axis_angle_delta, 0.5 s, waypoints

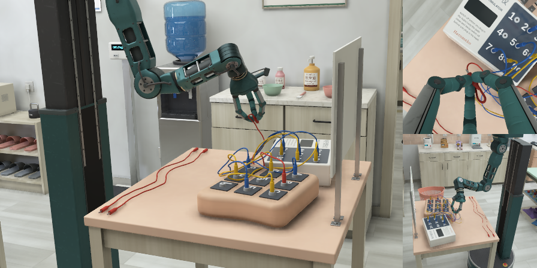R 459 177 180, 25 22 -94, 26 -95 -15, 2, tips 0 -4 147, 10 6 151, -10 6 152. Base. Camera 970 -1449 552, -39 89 -24, 92 39 -4

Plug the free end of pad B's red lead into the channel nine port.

position: 5.4 -6.6 3.9; rotation: -0.69 -0.52 0.50 39.6; gripper: 0.0; thumb: 0.0 0.3 -0.1; index: -1.5 -0.9 -0.9; middle: 1.5 -0.9 -0.9
base: 0.0 0.0 0.0
